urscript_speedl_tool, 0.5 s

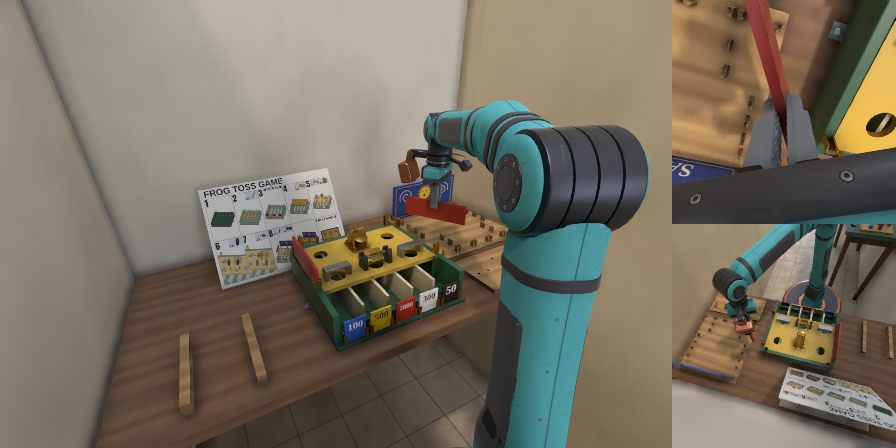R 284 374 891, 0 100 0, -60 0 -80, 7. Base. Camera 1354, -2 43 90, 100 6 0

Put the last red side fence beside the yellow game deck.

speedl(in_tool([-0.026, 0.120, -0.030, 0.01, 0.01, 0.72]), a=5)
rq_move(255)
set_base([0.000, 0.000, 0.000])
